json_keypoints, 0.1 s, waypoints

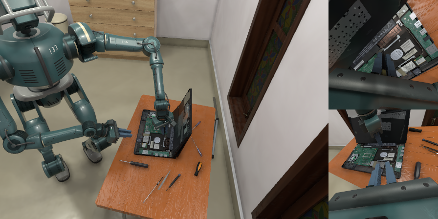R 377 239 130, 30 83 -47, 94 -35 -1, 14. L 435 430 71, 8 10 -99, -16 -98 -11, 9. Base. Camera 1047 -103 1069, -53 46 -71, 61 79 5
{"right": {"points": [340.8, 139.7, 187.5, 361.0, 244.8, 130.7, 392.4, 233.2, 130.3]}, "left": {"points": [424.9, 418.8, 190.3, 432.7, 416.1, 69.7, 437.5, 444.5, 72.8]}, "base": [0.0, 0.0, 0.000]}

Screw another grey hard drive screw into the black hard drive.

{"right": {"points": [341.3, 139.9, 187.4, 361.2, 244.8, 130.1, 392.7, 233.2, 129.6]}, "left": {"points": [423.9, 419.3, 189.8, 437.9, 421.1, 70.2, 431.0, 439.8, 71.4]}, "base": [-0.1, 0.0, 0.000]}
